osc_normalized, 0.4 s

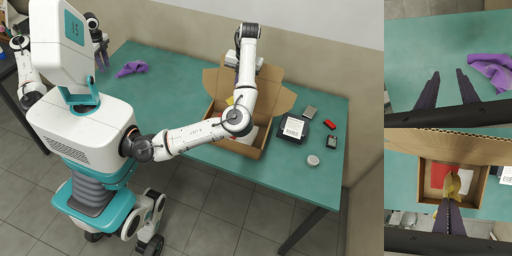R 439 -432 284, 0 0 -100, -2 -100 0, 3. L 494 295 128, 0 0 -100, 100 7 0, 39. Base. Camera -360 -579 1018, 58 25 -77, 40 -91 1

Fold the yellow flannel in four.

[0.006, 0.215, 0.139, 0.000, 0.000, 0.000, 1.00, 0.000, 0.000, 0.000, 0.000, 0.000, 0.000, 0.40, 0.000, 0.000, 0.000]
